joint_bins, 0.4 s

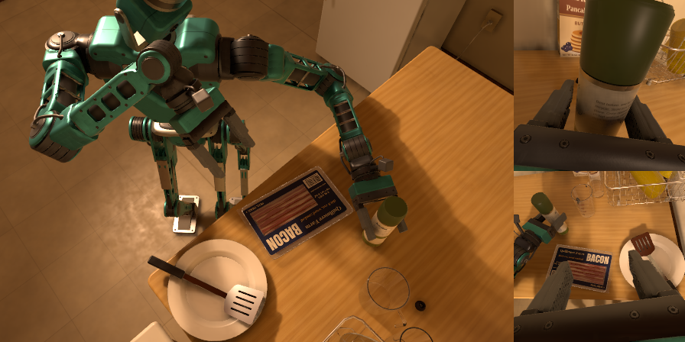R joints 100 -13 -54 86 -115 92 41, 379 214 1252, 42 57 -71, 80 -60 0, 75. L joints 147 135 -137 117 -146 28 22, 429 559 1024, 94 29 -17, 29 -96 0, 66. Torso joints 202. Camera 744 285 1866, -48 -3 -88, -5 100 -1

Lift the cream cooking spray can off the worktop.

128 128 128 128 128 128 128 203 129 128 127 127 127 128 128 126 128
